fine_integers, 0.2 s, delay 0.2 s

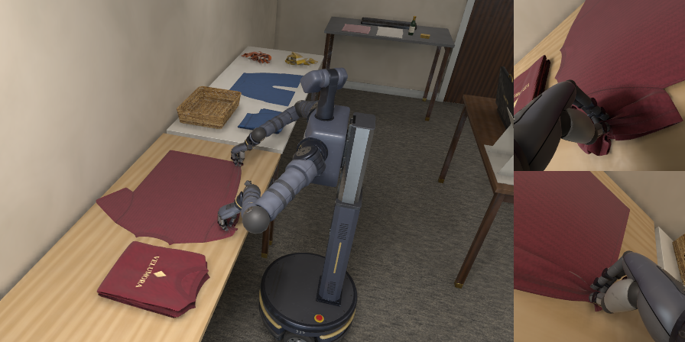R 486 -242 16, 0 1 -100, 100 -3 0, 0, tips 15 37 125, 21 52 126, 5 53 126, -12 47 121, -28 49 109. L 391 246 16, 0 0 -100, -97 -23 0, 1, tips 15 -35 125, 22 -51 126, 5 -52 126, -13 -47 121, -27 -49 109. Base. Camera -35 1577 1254, 18 -81 -56, -97 -25 4
48623,-24191,1643,-22502,-21887,-109,27,1538,3710,12529,2115,5212,12616,466,5263,12571,-1247,4702,12122,-2783,4926,10931,39081,24610,1638,24643,-19423,-26,106,1540,-3541,12492,2154,-5115,12592,463,-5178,12584,-1257,-4708,12141,-2745,-4906,10933,0,0,0

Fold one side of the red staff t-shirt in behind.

48351,-24227,1334,-22492,-21864,-49,0,1586,3814,12178,2062,6070,12618,360,6522,12573,-1397,6817,12331,-3082,6832,11130,38842,24596,1325,24630,-19408,-67,0,1586,-3742,12140,2109,-6071,12542,372,-6684,12585,-1357,-6424,12298,-3052,-6711,11132,3,0,1
